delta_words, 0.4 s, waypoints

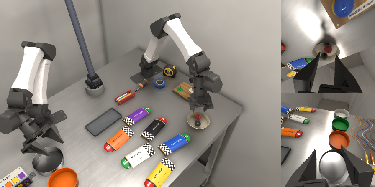R -332 832 561, 64 61 -47, -42 -23 -88, 75. L 265 883 796, 9 95 -31, 99 -10 -2, 47. Camera 942, 0 70 72, 100 0 0

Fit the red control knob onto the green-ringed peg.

L right 1 down 37 near 7 tipaway 0 close 4
